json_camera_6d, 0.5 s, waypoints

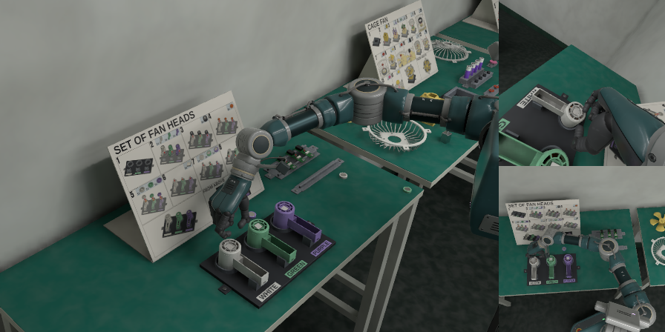R -37 161 1422, 4 88 48, -65 39 -65, 16, tips 17 24 106, 17 67 107, 7 44 73, -10 40 65, -21 39 59. Base. Camera 1035, 7 -82 -57
{"arm": {"position": [-0.037, 0.161, 1.422], "rotation": [0.758, 0.284, -0.587, -0.651, 0.388, -0.653], "gripper": 0.016, "thumb": [0.017, 0.024, 0.106], "index": [0.017, 0.067, 0.107], "middle": [0.007, 0.044, 0.073], "ring": [-0.010, 0.040, 0.065], "little": [-0.021, 0.039, 0.059]}, "base": [0.000, 0.000, 0.000]}

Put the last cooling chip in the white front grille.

{"arm": {"position": [-0.030, 0.138, 1.437], "rotation": [0.758, 0.301, -0.579, -0.652, 0.386, -0.653], "gripper": 0.018, "thumb": [0.017, 0.024, 0.106], "index": [0.017, 0.070, 0.108], "middle": [0.007, 0.044, 0.075], "ring": [-0.010, 0.040, 0.066], "little": [-0.021, 0.039, 0.059]}, "base": [0.000, 0.000, 0.000]}
